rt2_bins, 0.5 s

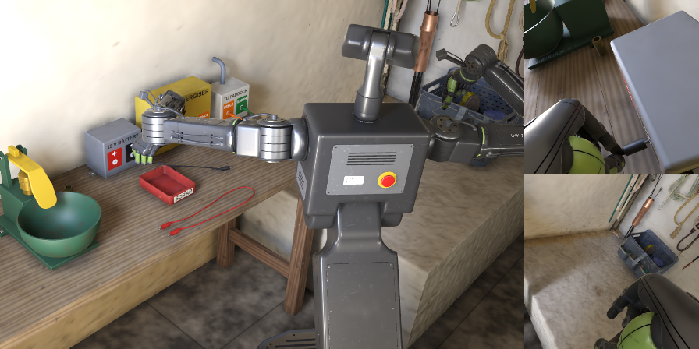R 341 -361 322, 5 16 -99, 95 -31 0, 15, tips 15 26 124, 15 69 125, 6 43 74, -10 40 66, -21 39 60. L 464 548 49, 29 7 -95, 71 -68 17, 0, tips 15 -38 124, 17 -51 125, 6 -44 73, -10 -41 65, -21 -39 58. Base. Camera -1332 509 1181, 82 -16 -55, -14 -99 8

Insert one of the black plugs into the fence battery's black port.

0 127 128 128 128 128 128 217 128 128 128 128 128 128 128 128 128 128 128 128 128 128 128 133 130 129 128 128 128 255 129 121 123 130 135 122 128 128 124 128 128 125 128 128 126 128 128 128
